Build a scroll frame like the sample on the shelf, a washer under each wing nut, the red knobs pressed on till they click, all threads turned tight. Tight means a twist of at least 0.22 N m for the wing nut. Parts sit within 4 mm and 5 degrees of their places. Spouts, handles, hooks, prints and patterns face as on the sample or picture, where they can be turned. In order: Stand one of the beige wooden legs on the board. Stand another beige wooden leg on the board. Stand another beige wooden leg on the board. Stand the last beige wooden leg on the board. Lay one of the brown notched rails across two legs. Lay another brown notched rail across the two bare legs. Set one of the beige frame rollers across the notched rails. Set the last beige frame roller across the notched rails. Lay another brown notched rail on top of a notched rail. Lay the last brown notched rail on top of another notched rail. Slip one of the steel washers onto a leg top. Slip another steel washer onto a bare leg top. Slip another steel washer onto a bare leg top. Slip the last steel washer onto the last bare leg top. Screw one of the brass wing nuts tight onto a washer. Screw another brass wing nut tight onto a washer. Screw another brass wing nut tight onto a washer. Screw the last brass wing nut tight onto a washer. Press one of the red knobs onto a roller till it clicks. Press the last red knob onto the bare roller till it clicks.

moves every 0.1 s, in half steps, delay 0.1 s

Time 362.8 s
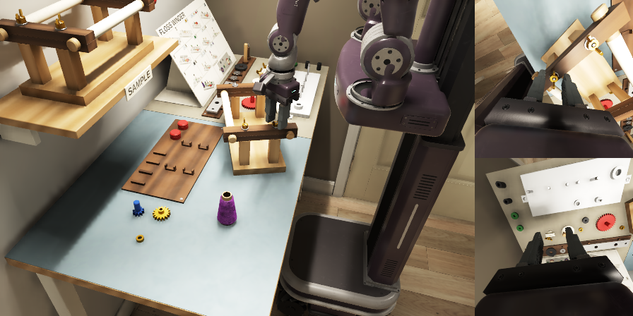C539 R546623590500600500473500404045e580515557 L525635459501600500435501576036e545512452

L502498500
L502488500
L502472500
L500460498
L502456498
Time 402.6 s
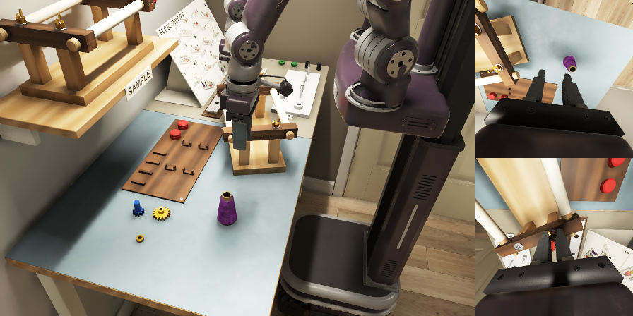C539 R497635516498600500402499519014e548530524 L501624422501600500474501403036e542510432

R504498501498616500500
R504498501498616500500
R504498501498566500500
R504498501500476500500
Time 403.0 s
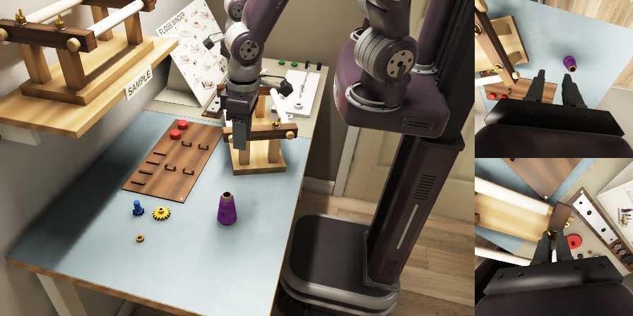C539 R497635516498600499446500584014e548530524 L501624422501600500474501403036e542510432

R504498499500428500531
R504498499500434500500
R502498502500452500500
R500498502500460502500
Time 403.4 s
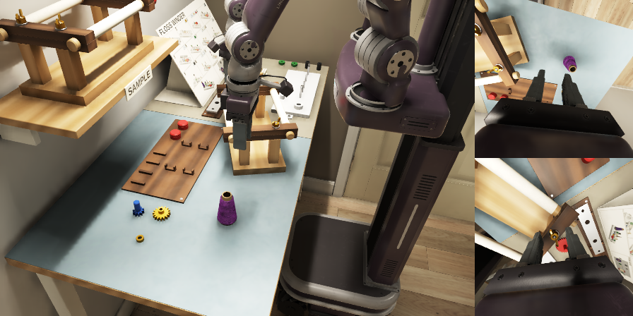C539 R497635515498600499418499557045e548530524 L501624422501600500474501403036e542510432

R500498502500462502500
R502498502502462500500
R502498502502444500500
R502500500500416500500
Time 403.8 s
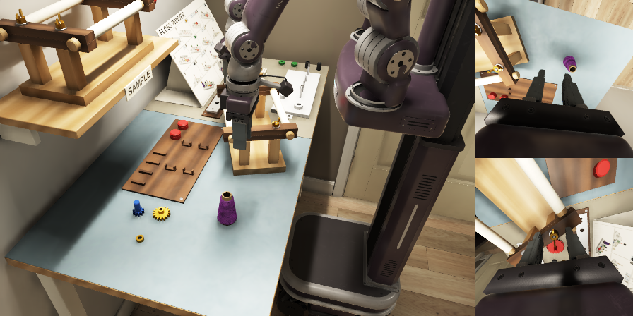C539 R497635516498600500405498531045e548530524 L501624422501600500474501403036e542510432

R502500502500396500500
R502498502502386500500
R502498502502386502500
R502498500502386502500
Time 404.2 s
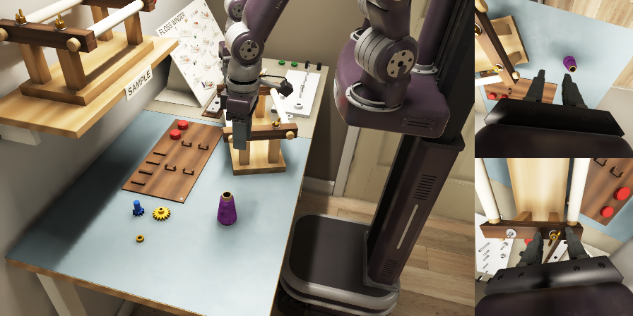C539 R497635515498600499410498457045e548530524 L501624422501600500474501403036e542510432

R502498502502386500500
R502498502502384500500
R502498502502384500500
R502498502502386500500
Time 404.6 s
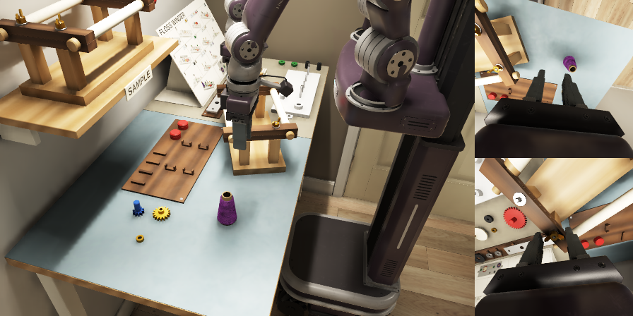C539 R497635515498600500471499404045e548530524 L501624422501600500474501403036e542510432

R502498502502386500500
R502498502500386500500
R502498500500412500500
R502500502500454500500
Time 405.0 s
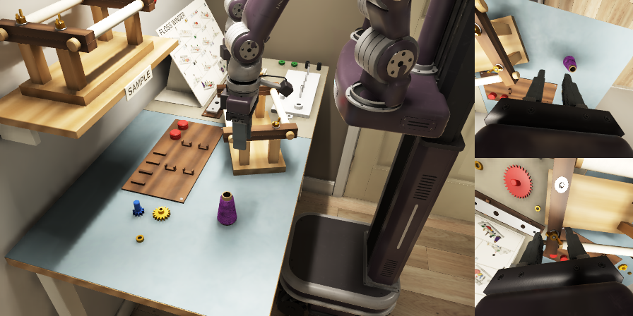C539 R497635515498600499549500413045e548530524 L501624422501600500474501403036e542510432

hold
R504498501
hold
R502498500500500502463
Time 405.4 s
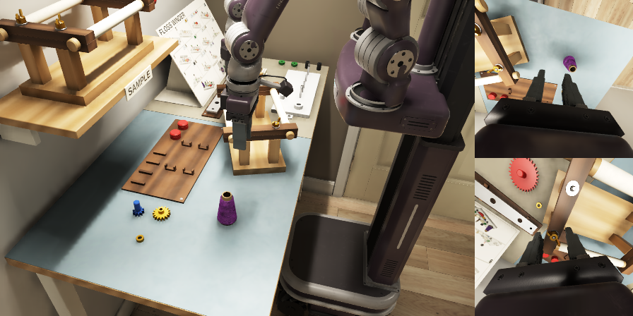C539 R497635515498600499559500419045e548530524 L501624422501600500474501403036e542510432

hold
R502498502500500500500
hold
R502498502500526500500
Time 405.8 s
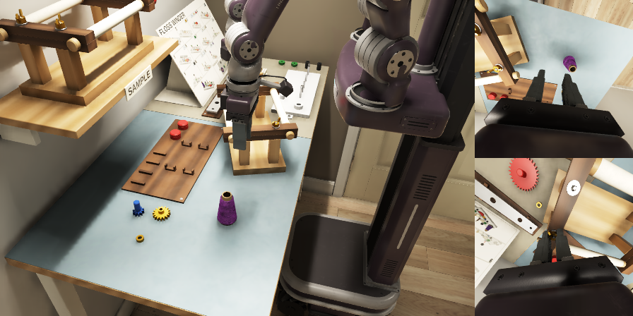C539 R497635515498600499559501419014e548530524 L501624422501600500474501403036e542510432

R502498502500570500494
R504498501498602500500
R504498501498614500500
R502498502500464500500
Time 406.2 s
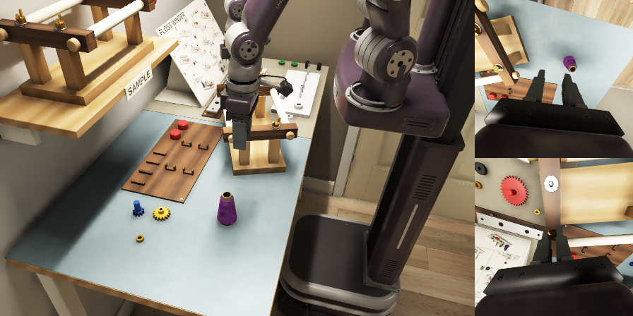C539 R497635515498600500512500401014e548530524 L501624422501600500474501403036e542510432

hold
hold
hold
hold
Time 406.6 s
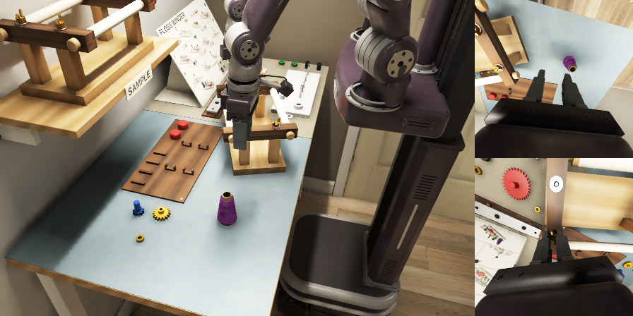C539 R497635515498600499537500407015e548530524 L501624422501600500474501403036e542510432

R502498502500500500521
hold
hold
hold
R502492500
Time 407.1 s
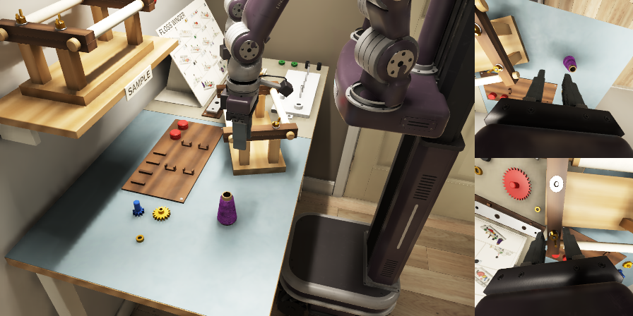C539 R497635516498600499537500407036e548530524 L501624422501600500474501403036e542510432

R502476500
R502462502
R504456501
R502464502
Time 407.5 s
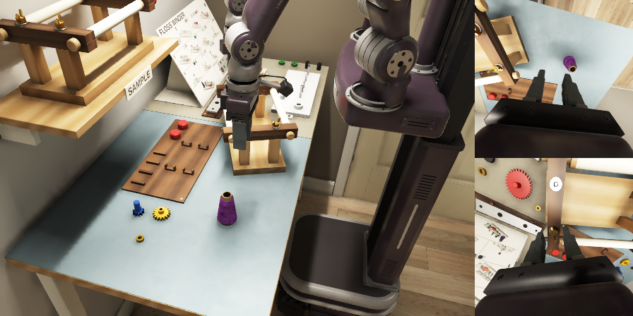C539 R497630515498600499537500407036e549528524 L501624422501600500474501403036e542510432

R502480502
hold
hold
hold
R508500527500506500500
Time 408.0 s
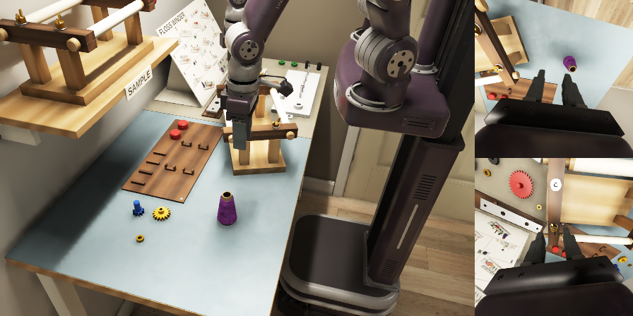C539 R497626516498600499537500407036e551525524 L501624422501600500474501403036e542510432

R516502554500514500523
R535502576500526500500
R551502586500534500500
R551510592500538500500
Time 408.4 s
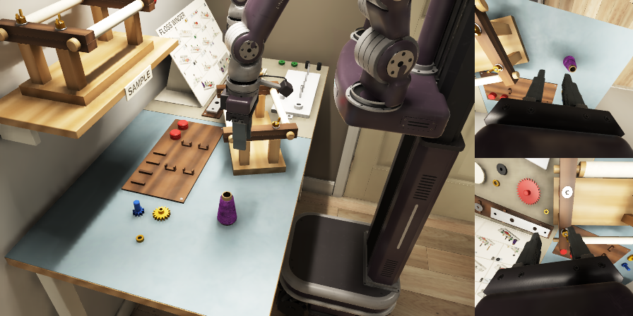C539 R500627525498600499527500404059e553523529 L501624422501600500474501403036e542510432

R544520597502538500500
R533530602502538498500
R523536606502536498500
R519540604502536498500
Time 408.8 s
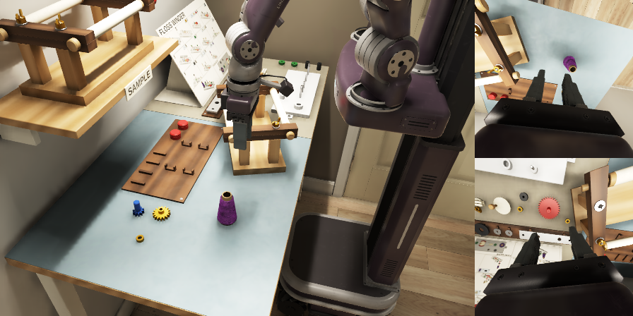C539 R509632547499600499497499400059e555523542 L501624422501600500474501403036e542510432

R519540604502534500500
R517540605502534500500
R517540605502532500500
R517542605502532500500
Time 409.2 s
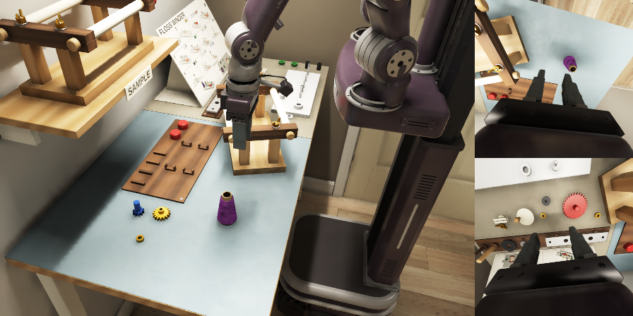C539 R512639566500600500475499403059e554528551 L501624422501600500474501403036e542510432

R517544605502532500500
R517544605502532500500
R519544602502532502500
R524548596502534502500
